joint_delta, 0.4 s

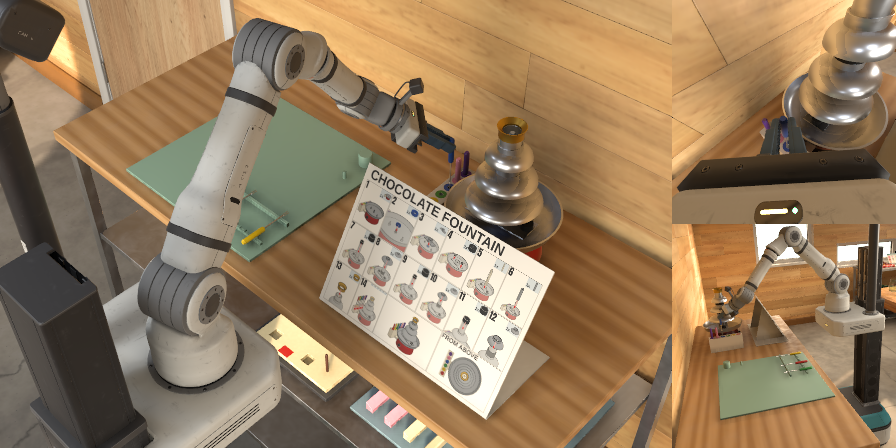R joints -14 41 98 93 -44 127, 740 14 198, 60 -56 -57, -68 -73 0, 11. Torso joints 532. Base. Camera -453 -906 1384, 50 53 -68, 71 -71 -3

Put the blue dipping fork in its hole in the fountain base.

R500504500495500507489
